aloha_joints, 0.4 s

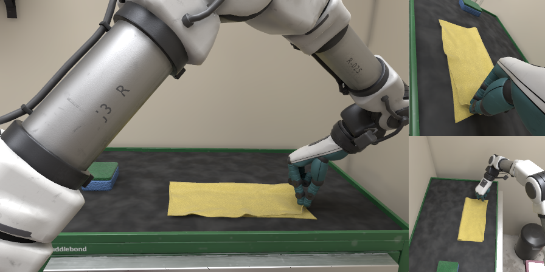R joints 61 37 -2 84 36 78 -126, 629 -563 27, 0 0 -100, 64 77 0, 0, tips 14 41 125, 17 51 125, 6 44 70, -10 40 62. Camera 47 -321 324, 96 -7 -28, -6 -100 3
[1.067, 0.646, -0.026, 1.461, 0.625, 1.360, -2.201, 0.00, 0.014, 0.041, 0.125, 0.017, 0.051, 0.125, 0.006, 0.044, 0.070, -0.010, 0.040, 0.062]

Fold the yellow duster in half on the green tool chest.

[1.083, 0.662, -0.029, 1.445, 0.620, 1.370, -2.216, 0.00, 0.015, 0.055, 0.121, 0.019, 0.038, 0.121, 0.006, 0.044, 0.065, -0.010, 0.042, 0.057]
